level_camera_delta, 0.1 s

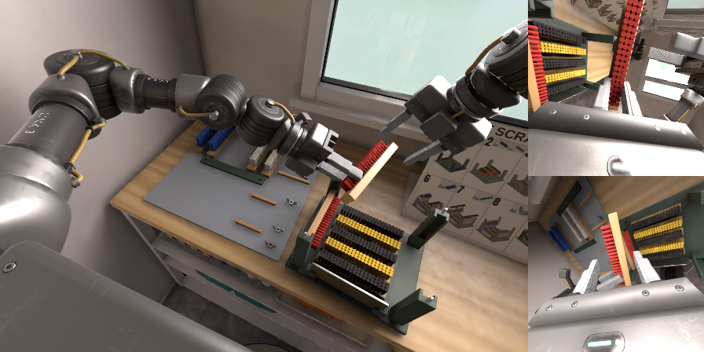R 253 318 352, -31 91 28, 67 42 -61, 60. L 171 373 321, 86 40 -32, 32 -91 -28, 20. Base. Camera 630, 0 76 65, 100 0 0

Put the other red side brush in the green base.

R498507502500500500500 L500500500500500500480 B500500500
